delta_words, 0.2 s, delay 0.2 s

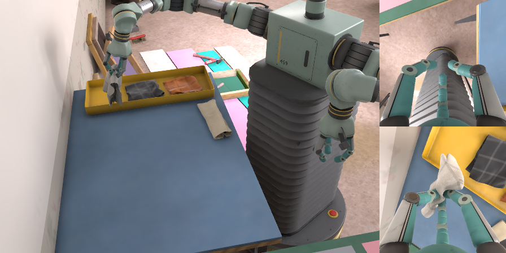R -334 767 1327, -29 96 -4, 94 29 17, 2, tips 0 -13 146, 6 2 147, -8 2 148. L 361 770 811, 0 100 0, -91 0 -42, 27, tips 0 21 146, 18 -11 147, -19 -11 147. Base. Camera 961, -3 62 78, 100 5 0

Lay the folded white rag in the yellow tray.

R left 49 away 66 tipleft 1 open 8t500515492i477488483m524488483 L right 0 open 1t500500500i500500500m500500500 B500500500
